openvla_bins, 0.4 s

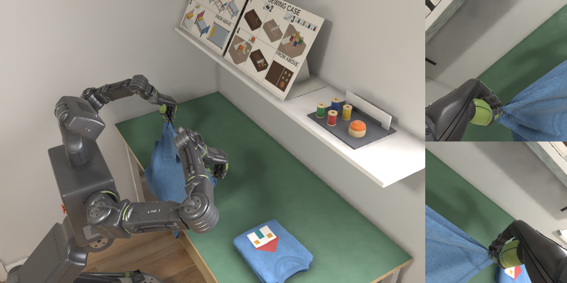R 11 114 1577, 6 80 60, 88 -32 34, 0, tips 16 36 125, 22 48 125, 7 48 125, -12 47 122, -27 49 109. L -184 -94 1879, 5 81 59, -89 31 -34, 0, tips 15 -39 124, 21 -53 126, 4 -51 126, -12 -47 121, -27 -49 109. Base. Camera 1239, -6 -81 -59

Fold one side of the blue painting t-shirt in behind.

142 132 139 127 127 130 0 128 128 128 128 128 128 128 128 128 128 128 128 128 128 128 142 132 140 128 127 130 1 128 128 128 128 128 128 128 128 128 128 128 128 128 128 128 128 128 128
